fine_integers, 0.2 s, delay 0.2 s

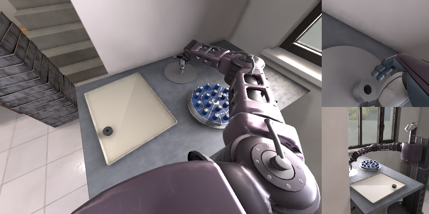R 646 -366 44, 0 0 -100, 94 -35 0, 49, tips 13 8 104, 20 70 105, 5 70 105, -8 34 56, -18 33 50. Base. Head -20 57. Camera 117 -27 508, 51 -18 -84, -34 -94 0
64573,-36615,4395,-25746,-17963,-51,4907,1267,830,10450,2001,6989,10540,522,7005,10487,-815,3372,5577,-1788,3310,5001,0,0,0,-3497,10016

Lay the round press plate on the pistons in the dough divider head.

64651,-36637,1991,-25744,-17970,-52,3653,1274,1546,10454,2000,6380,10542,521,6399,10491,-816,3371,5584,-1766,3327,4965,2,17,0,-3493,10016
